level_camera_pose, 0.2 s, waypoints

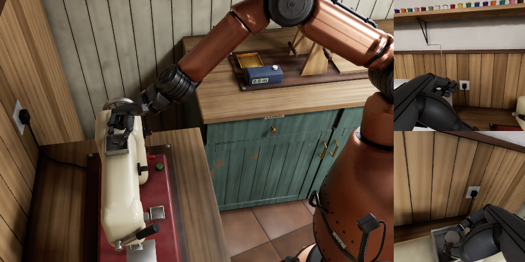R -200 701 637, -33 82 -47, -81 1 58, 10, tips 13 23 105, 13 54 106, 6 37 57, -8 35 51. L 123 592 242, -62 59 52, 75 25 61, 81, tips 13 10 103, 18 -89 104, 3 -89 105, -11 -90 102. Camera 979, 0 73 69, 100 0 0
R450675409467582453419501558010t500500500i500500500m500500500r500500500 L531648310438559552575525561081t500500500i500500500m500500500r500500500

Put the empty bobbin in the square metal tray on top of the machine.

R450676409467582453419501558000t501505499i500496499
